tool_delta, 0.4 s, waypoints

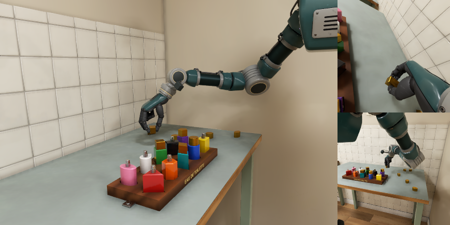R -69 235 928, 0 100 1, -98 0 -22, 16, tips 15 32 124, 23 64 125, 6 63 125, -10 43 56, -22 42 51. Base. Camera 316, 0 18 98, 100 3 0

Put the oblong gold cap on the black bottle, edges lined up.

R537490487499501443485t500512497i499493498m500494498r500500500l500500500 B500500500
